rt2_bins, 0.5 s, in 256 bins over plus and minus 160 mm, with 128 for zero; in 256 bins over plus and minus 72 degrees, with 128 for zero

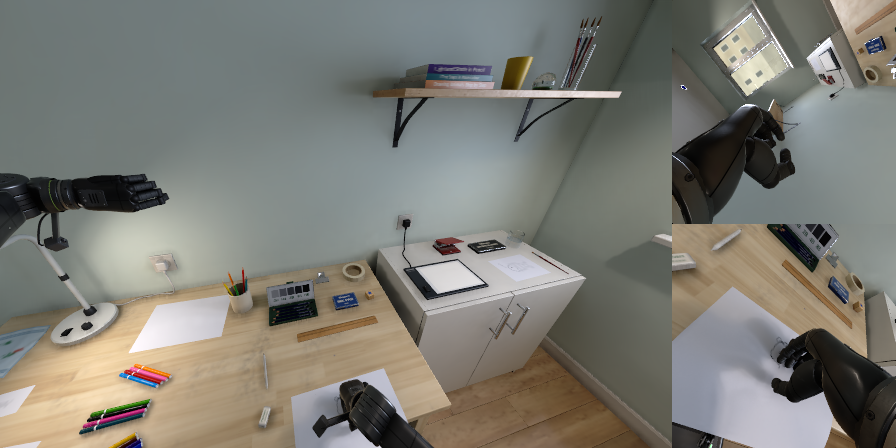R 340 -127 18, -13 0 -99, 99 -1 -13, 25, tips 15 27 124, 22 66 126, 4 67 125, -12 68 122, -28 70 109. L 688 263 560, 81 -57 -13, 58 82 5, 6, tips 17 -32 106, 18 -62 108, 7 -43 74, -10 -40 66, -21 -39 60. Camera 81 -21 759, 85 -22 -48, -25 -97 0

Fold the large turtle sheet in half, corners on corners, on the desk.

0 106 127 126 128 118 128 189 128 128 128 127 128 127 128 128 128 128 128 128 128 128 128 128 128 128 128 128 128 240 128 128 128 128 128 128 128 128 128 128 128 128 128 128 128
